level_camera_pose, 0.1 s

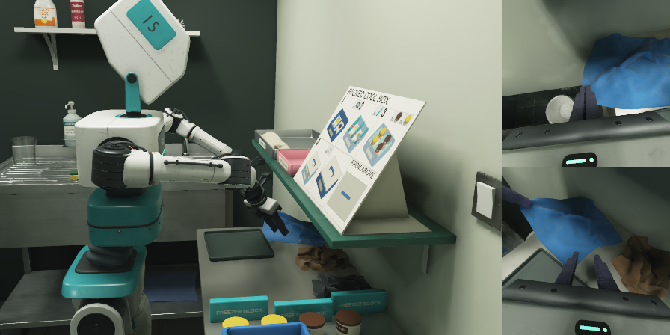R 111 617 1589, 46 79 41, 66 0 -75, 39. L 91 626 1842, 57 82 7, 14 -1 -99, 2. Base. Camera 673, 0 24 97, 100 -1 0
R528654647546579541566500425039 L523656710557582507514499401002 B500500500

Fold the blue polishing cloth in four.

R528654648546578542567500426039 L523656711557582508514500401000
